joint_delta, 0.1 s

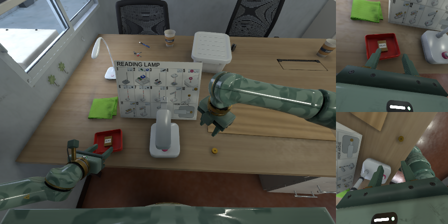R joints 68 40 -82 113 103 -108 -21, 395 -155 202, 0 0 -100, -79 -61 0, 49. L joints 19 67 -76 123 -14 -55 -71, 354 270 102, 75 -15 -64, -19 -98 1, 58. Torso joints 404. Base. Head 0 54. Camera 118 0 682, 59 0 -81, 0 -100 0

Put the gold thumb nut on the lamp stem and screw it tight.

R416532492481387579578501 L500500500499500500500500 B500500500 E501500
